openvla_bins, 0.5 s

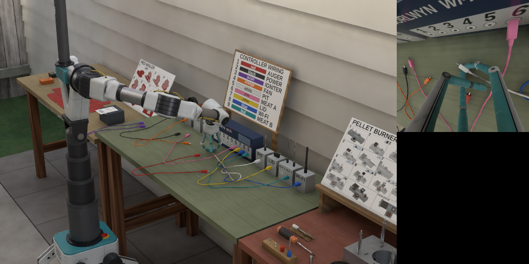R 63 83 3112, 0 66 75, 2 75 -66, 38, tips 0 53 154, 11 5 201, -10 5 201. Base. Camera 1330, 0 -92 -40

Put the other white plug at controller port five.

144 117 113 128 186 153 34 128 128 128 128 128 128 128 128 128 128 128 128
